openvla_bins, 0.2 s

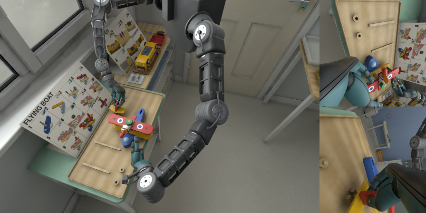R -243 -13 1000, -17 95 26, 95 23 -21, 7, tips 15 37 124, 23 59 126, 6 59 125, -10 40 60. L -107 151 744, -18 -85 49, 28 -52 -80, 32, tips 15 -14 125, 15 -79 126, 6 -43 74, -10 -40 66. Base. Camera 867, -3 -59 -81

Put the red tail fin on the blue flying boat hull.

128 123 121 128 128 128 0 128 128 128 128 128 128 128 128 128 128 129 126 128 128 128 128 128 128 85 128 128 128 128 128 128 128 128 128 128 128 128 128 128 128
